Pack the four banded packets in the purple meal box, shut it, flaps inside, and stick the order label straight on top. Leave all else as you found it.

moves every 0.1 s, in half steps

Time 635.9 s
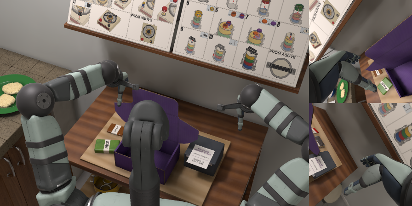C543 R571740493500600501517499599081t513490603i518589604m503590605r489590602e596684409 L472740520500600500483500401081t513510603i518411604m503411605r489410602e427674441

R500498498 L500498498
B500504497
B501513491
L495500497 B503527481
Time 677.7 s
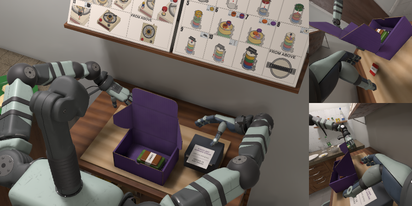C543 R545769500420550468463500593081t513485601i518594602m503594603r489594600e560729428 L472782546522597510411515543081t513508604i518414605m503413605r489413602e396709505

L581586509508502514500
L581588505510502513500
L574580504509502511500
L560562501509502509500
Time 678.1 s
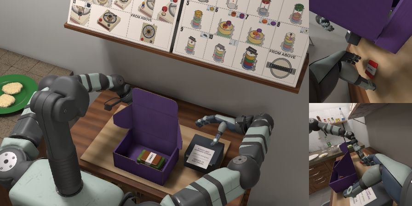C543 R545769500420550468463500593081t513485601i518594602m503594603r489594600e560729428 L490802548512598516411503546081t513508604i518414605m503413605r489413602e417722507

L541542499507502506500
L519520498503500503500
hold
hold
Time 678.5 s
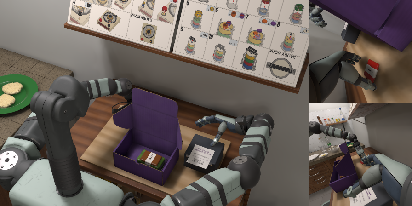C543 R545769500420550468463500593081t513485601i518594602m503594603r489594600e560729428 L494806548509598518411500546081t513508604i518414605m503413605r489413602e424728505

hold
hold
L497504497t500498500m500501500r500501500
L497512497t500494500i500504500m500505500r500504500
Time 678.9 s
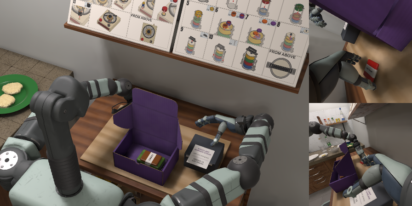C543 R545769500420550468463500593081t513485601i518594602m503594603r489594600e560729428 L494807548509598518411500546079t513506604i518414605m503414605r489414602e424728505

L497518497t500493500i500505500m500506500r500505500
L497518497500502500500i500505500m500506500r500505500
L497516497m500501500r500505500
L497516497t500494501i500503501m500502501
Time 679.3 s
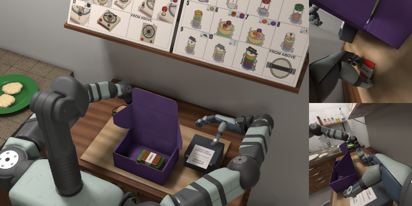C543 R545769500420550468463500593081t513485601i518594602m503594603r489594600e560729428 L494811548509598518412500547067t513500604i518420605m504419605r489420602e425731505

L497516497t500499500i500502500m500502500
L497512497
L497508497t500502500
hold
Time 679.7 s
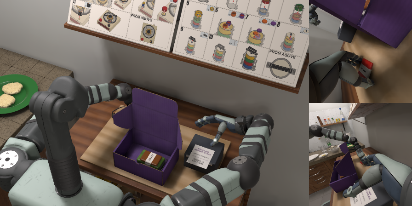C543 R545769500420550468463500593081t513485601i518594602m503594603r489594600e560729428 L494812548510598518412501547065t513499604i517421605m504422605r489421602e425734505

hold
L497506497501500502500
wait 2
L497502497t500499500i500502500m500502500r500502500
L497498497t500495500i500506500m500506500r500506500
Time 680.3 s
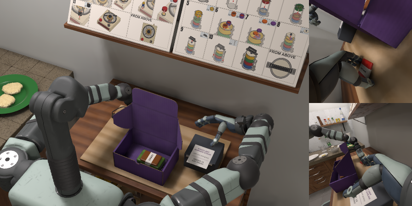C543 R545769500420550468463500593081t513485601i518594602m503594603r489594600e560729428 L494812548510598518412501547064t513499605i517422605m504423605r489422602e425734505

Lt500492500i500509500m500509500r500509500
Lt500489500i500512500m500510500r500510500
Lt500489500i501513500m500511500r500511500
Lt500489500i501512500m500510500r500510500
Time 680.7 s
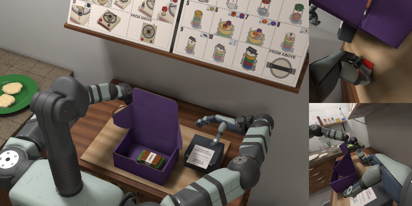C543 R545769500420550468463500593081t513485601i518594602m503594603r489594600e560729428 L494812548510598518412500547045t513490605i517430605m504434605r489433602e425733505

Lt500502500i501500500m500505500r500505500
Lt500497500i500501500m500499500r500501500
Lt501492499i500503500
Lt501487498i500506499m500500499
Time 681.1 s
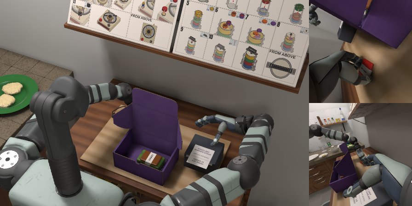C543 R545769500420550468463500593081t513485601i518594602m503594603r489594600e560729428 L494812548510598518412500547044t513489605i518431605m504435605r489438602e425733505

Lm500503499
Lt500489499i500509499m500506499r500502500
L497498497i500510500
L497496497m500506499
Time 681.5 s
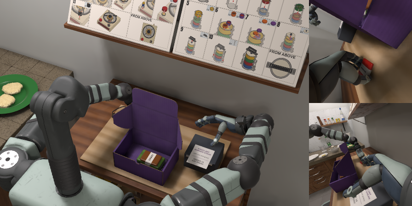C543 R545769500420550468463500593081t513485601i518594602m503594603r489594600e560729428 L494812548510598518412500547041t513487605i518432605m504435605r489440602e425733505

L495484498
L490470498
L468454497500502496500
L438448493499504492500t502488498i499507499m500504499
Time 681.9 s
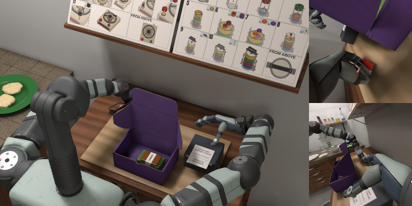C543 R545769500419550468463500593081t513485601i518594602m503594603r489594600e560729428 L490805548511598518412501547041t512488605i518433606m504436605r489440602e422727506

L405452488495506489500e407450513
L386462481494506487500e390458510
L380470473496508486500e390462499
L381472464497508488500e392464490
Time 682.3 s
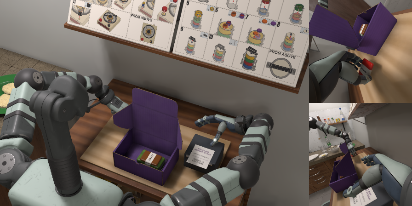C543 R545769500420550468463500593081t513485601i518594602m503594603r489594600e560729428 L470798544520597515414510551041t513488604i517432605m503436605r489440602e400716507

L387472450498508490500
L399470436498508490500
L422468415499508494500
L453468401502508499500
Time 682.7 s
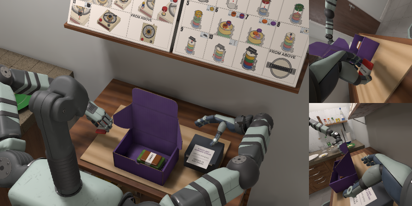C543 R545769500420550468463500593081t513485601i518594602m503594603r489594600e560729428 L449791528528595513419516556041t513488604i517432605m503436605r489440602e379706501

L507468400504508505500
L557470408504506509500
L591478426504504514500
L607488441502504514500
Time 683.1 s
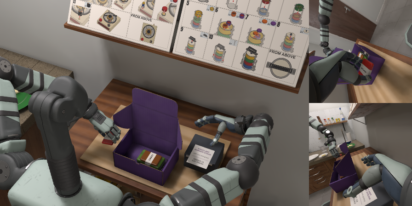C543 R545769500420550468463500593081t513485601i518594602m503594603r489594600e559729428 L461786511521596515420508560041t513488604i517432605m503436605r489440602e383695496

L615498452501502513500
L618506460502500510500e611506511
L616514465503500507500
L609520468501502506500t500489498
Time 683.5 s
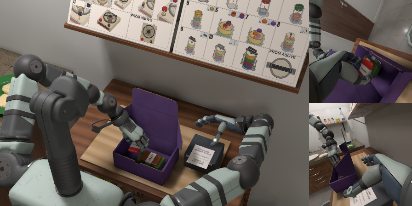C543 R545769500420550468463500593081t513485601i518594602m503594603r489594600e559729428 L486788503514598516420501560041t513488604i517432605m503436605r489440602e406694498

L580534477500502504500
L547546487
L517544494
L502532499
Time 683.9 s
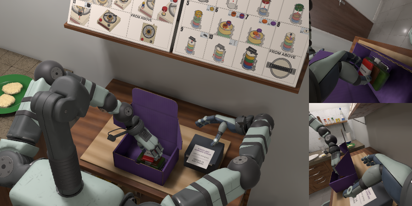C543 R545769500420550468463500593081t513485601i518594602m503594603r489594600e560729428 L496797501512598516421500561041t513488604i517432605m503436605r489440602e420701499

L496516500
hold
hold
hold
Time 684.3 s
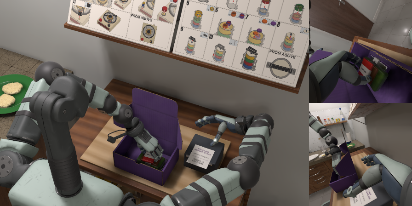C543 R545769500420550468463500593081t513485601i518594602m503594603r489594600e560729428 L496798501513598516421501561041t513488604i517433605m503436605r489440602e420702499

Lt500491499i500505499m500503499
Lt500497500i500502500m500501500
L496500500t500501500i500499500m500499500
Lr500499500
Li500499500m500499500r500498500
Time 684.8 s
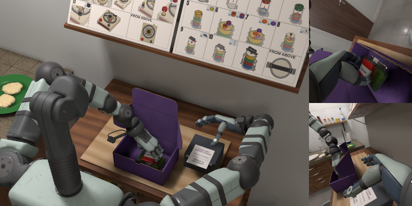C543 R545769500420550468463500593081t513485601i518594602m503594603r489594600e559729428 L496798501513598516421501561044t512490604i517432605m503435605r489439602e420702499

Lt501500500i500498500m500499500
Lt500502500i500496500m500497500r500496500
Lt500506500i500492500m500492500r500491500
Lt500509500i501487500m500489500r500486500
Lt500510500i501484499m500488500r500485500
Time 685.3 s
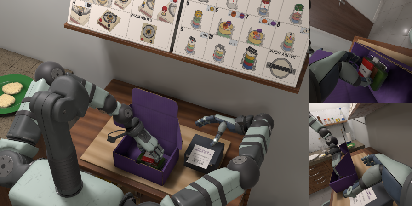C543 R545769500420550468463500593081t513485601i518594602m503594603r489594600e560729428 L495798501513598516421501561057t512496604i517424605m503428605r489430602e420702499

Lt500510500i501483498m500488500r500486500
Lt500510499i500490498m500489500r500488500
Lt500508499i500497500m500490500r500490500
Li500502501m500494500
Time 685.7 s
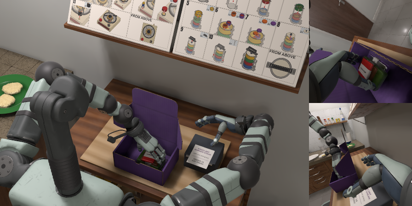C543 R545769500420550468463500593081t513485601i518594602m503594603r489594600e560729428 L495799501513598516421500561081t512507604i518408603m503415605r489414603e420702499

hold
hold
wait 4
L497496499
L497480499
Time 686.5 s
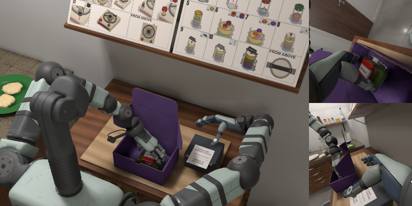C543 R545769500420550468463500593081t513485601i518594602m503594603r489594600e560729428 L495798501513598516421500561081t512510603i518411604m503410605r489410602e420702499

L497460499500498500500
L493436499497488497500
L489414500491476491500
L483400501486464484500
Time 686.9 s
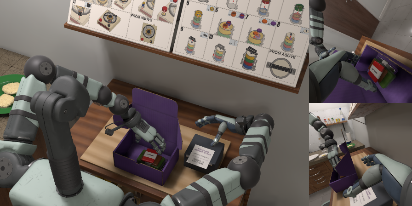C543 R545769500420550468463500593081t513485601i518594602m503594603r489594600e560729428 L495783501515598514414506550081t512510603i518411604m503410605r489410602e414695497

L481394502483454481500e414466489
L479392503483448477500
L480390505486448474500
L483394506488448474500
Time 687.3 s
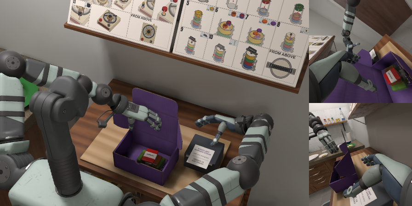C543 R545769500420550468463500593081t513485601i518594602m503594603r489594600e560729428 L491760502528595511405526514081t512510603i518411604m503410605r489410602e395687492

L485400511491448475500
L492408521493446475500
L497416532493446475500
L506432548495446478500
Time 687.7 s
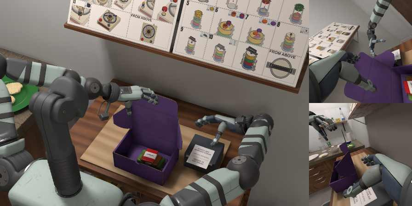C543 R545769500420550468463500593081t513485601i518594602m503594603r489594600e559729428 L490741508539590519413543476081t512510603i518411604m503410605r489410602e385680484

L514448560495446480500
L516462554495456485500
L513474543498468490500
L505486522499482494500
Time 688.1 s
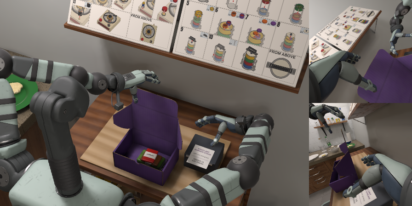C543 R545769500420550468463500593081t513485601i518594602m503594603r489594600e559729428 L494734519541587528428550451081t512510603i518411604m503410605r489410602e391676480

L499494507
hold
hold
hold
hold
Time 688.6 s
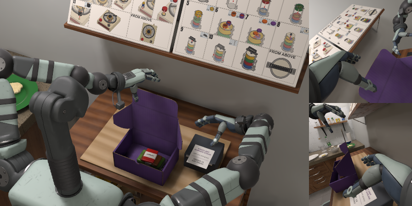C543 R545769500420550468463500593081t513485601i518594602m503594603r489594600e559729428 L493734520541586529429550450081t512510603i518411604m503410605r489410602e392675480

L497502499
hold
hold
hold
B499502497
